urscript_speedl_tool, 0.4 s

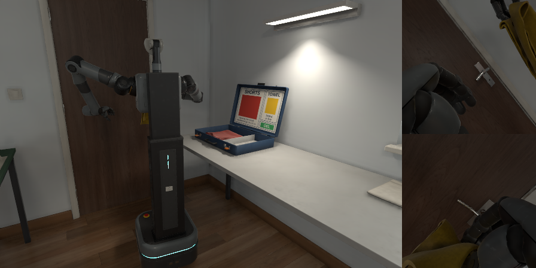R -449 246 2024, -13 97 20, -51 -24 83, 8, tips 21 35 123, 25 61 125, 6 58 125, -13 51 120. L -720 345 1836, 19 76 62, -21 65 -73, 40, tips 16 -18 124, 26 -75 125, 6 -75 125, -15 -76 121. Base. Camera 561, 0 26 97, 100 0 0

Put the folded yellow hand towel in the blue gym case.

speedl(in_tool([-0.001, -0.001, 0.001, 0.00, 0.00, 0.00]), a=5) # right
rq_move(255) # right
set_thumb([0.000, 0.000, 0.000]) # right
set_index([0.000, 0.000, 0.000]) # right
set_middle([0.000, 0.000, 0.000]) # right
set_ring([0.000, 0.000, 0.000]) # right
speedl(in_tool([0.001, 0.000, 0.003, 0.00, 0.00, 0.00]), a=5) # left
rq_move(147) # left
set_thumb([0.000, 0.000, 0.000]) # left
set_index([0.000, 0.000, 0.000]) # left
set_middle([0.000, 0.000, 0.000]) # left
set_ring([0.000, 0.000, 0.000]) # left
set_base([0.024, -0.002, -0.480])
